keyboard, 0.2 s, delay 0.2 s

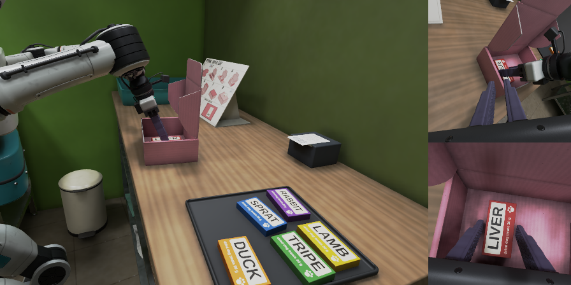R -157 336 861, 36 93 11, 28 0 -96, 65. L -263 205 996, 59 61 -53, -7 -61 -79, 18. Base. Camera 358, 2 37 93, 100 -5 0

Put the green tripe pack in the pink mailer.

R> a2 r37 s2
